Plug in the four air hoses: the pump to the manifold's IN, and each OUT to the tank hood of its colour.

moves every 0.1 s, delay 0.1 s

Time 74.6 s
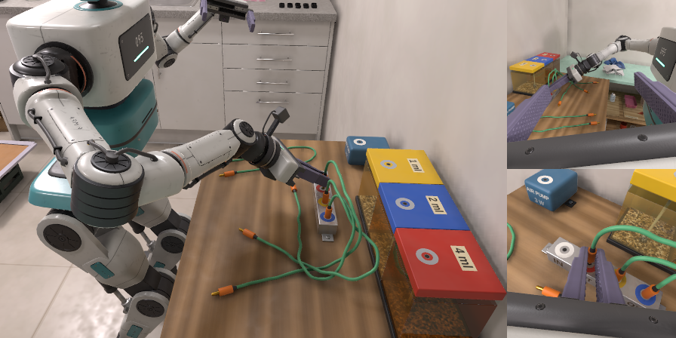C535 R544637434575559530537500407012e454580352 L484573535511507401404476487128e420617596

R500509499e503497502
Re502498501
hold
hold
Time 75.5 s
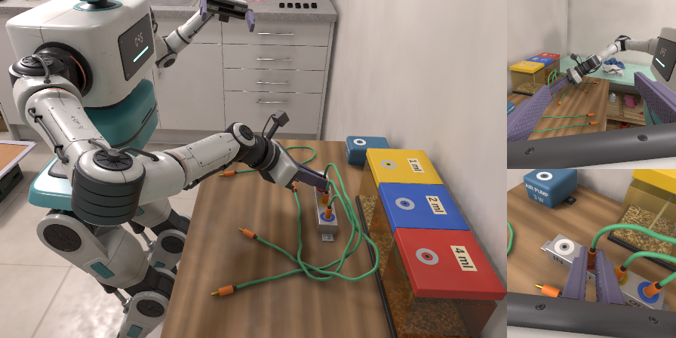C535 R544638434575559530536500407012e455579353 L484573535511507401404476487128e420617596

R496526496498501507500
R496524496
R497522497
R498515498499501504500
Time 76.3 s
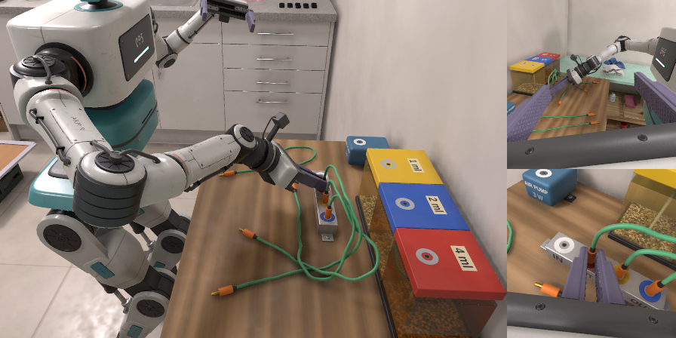C535 R544639434575559530537500407012e455580353 L484574535511507401404476487128e420617596

R500495500
hold
hold
R500497500500500498524
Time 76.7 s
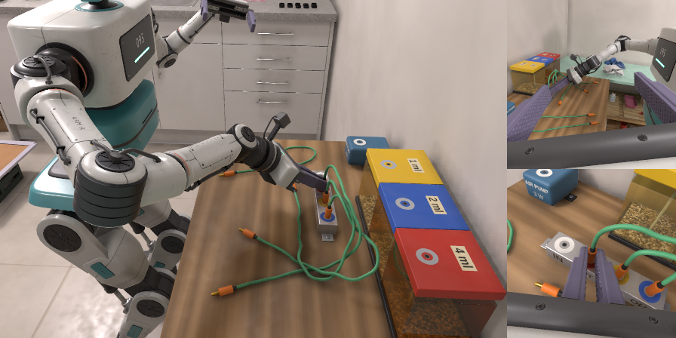C535 R544639434574560530537500407012e455579353 L485573535511507401404476487128e420617596

R500499500
hold
hold
hold
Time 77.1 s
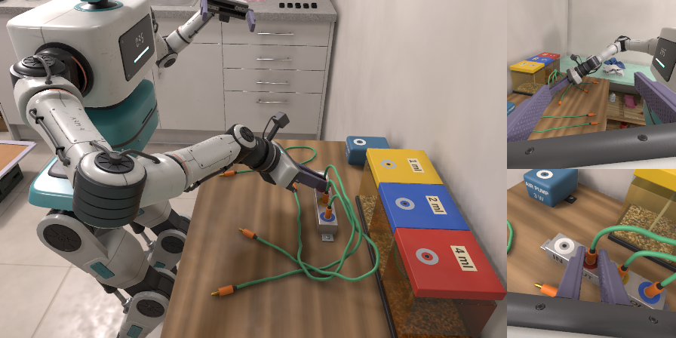C535 R545639434575558530537500407036e454580352 L484573535511507401404476487128e420617596

hold
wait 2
R500501500
hold
R494496498
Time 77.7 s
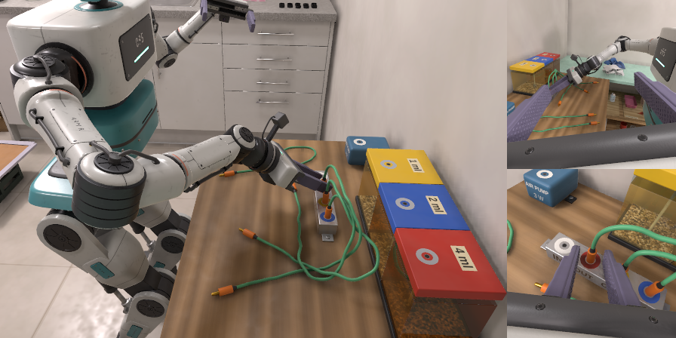C535 R545639434575559530537500407036e454580352 L484573535511507401404476487128e420617596

R484487494
R473478489
R465473486
R466474488505503505500
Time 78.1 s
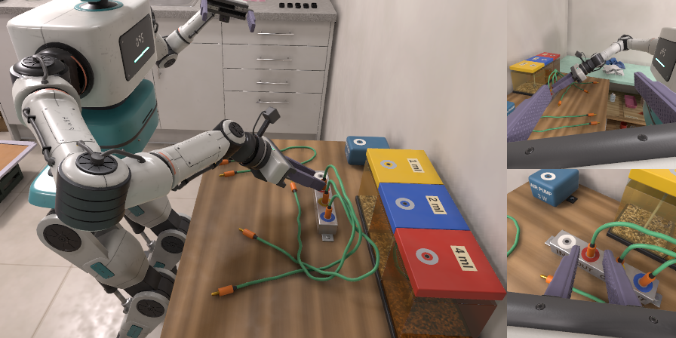C535 R536632430575559530537500407036e445576346 L484574535511507401404476488128e420617596

R475479492513507512500
R484485497519509517500
R491490500520510519500
R495493501519512520500
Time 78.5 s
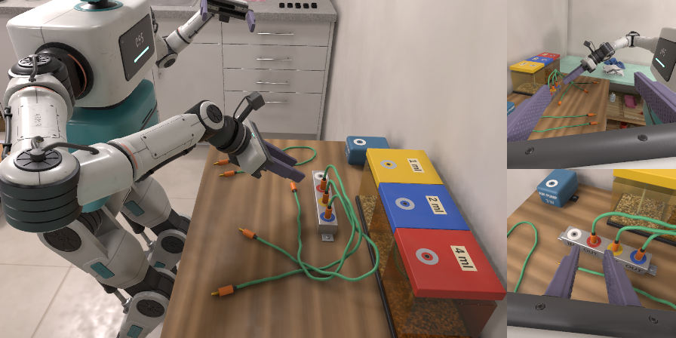C535 R526624427567565535525525406036e438571342 L484573535511507401404476488128e420617596

R497495502519513520500
R498496503518513521500
R499496503517513521500
R500496504515513522500e512493506
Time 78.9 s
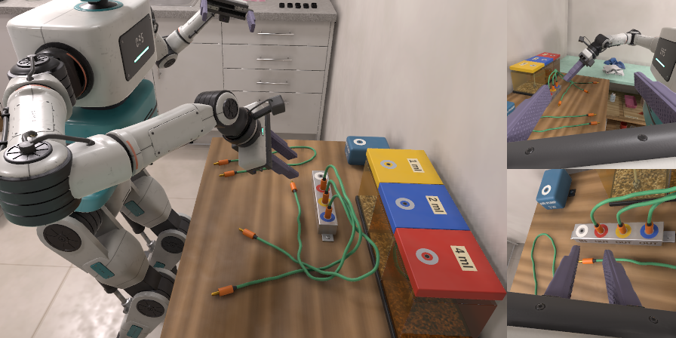C535 R525622428553573543494553416036e440569343 L484573535511507401404476487128e420617596

R501497504514514523500e514494507
R501498504513515523500e515496508
R501500504512515523500e513498507
R502499505511515523500e517497510
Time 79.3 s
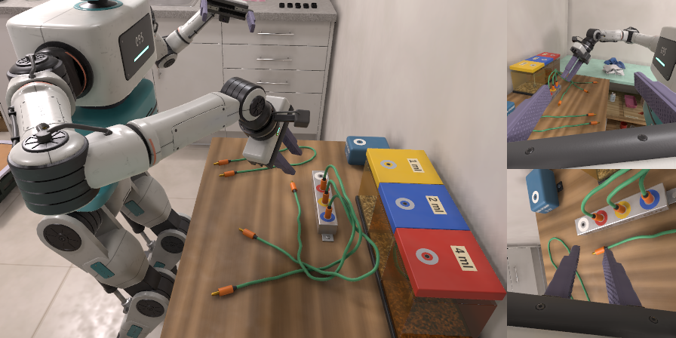C535 R525620430536579549457561433036e446567346 L484574535511507401404476487128e420617596

R502501505509515523500
R502503505508516523500
R502504505507516524500
R503504505506516524500
